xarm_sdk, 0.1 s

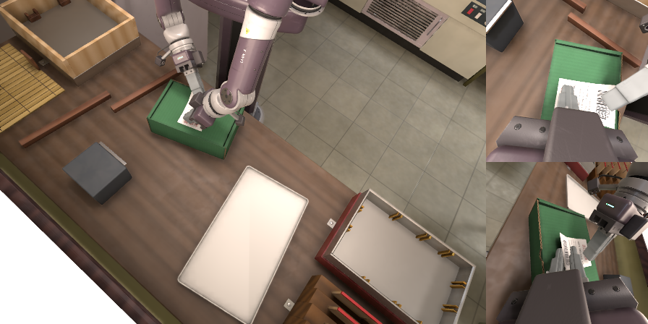R 382 -8 108, 56 62 -56, 72 -2 70, 14. L 465 -6 98, -2 -57 -82, -100 3 0, 0. Base. Camera 874 198 795, -43 -2 -90, -32 94 13
right.set_servo_cartesian([382.3, -7.9, 107.7, 128.6, -26.9, 118.1])
right.set_gripper_position(129)
left.set_servo_cartesian([465.4, -6.4, 98.0, 179.9, -34.8, -91.6])
left.set_gripper_position(0)
base.move(0.0, 0.0, 0.0)

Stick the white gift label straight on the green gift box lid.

right.set_servo_cartesian([381.5, -10.3, 111.0, 128.6, -26.9, 118.1])
left.set_servo_cartesian([465.4, -5.7, 93.3, 179.7, -34.5, -91.4])
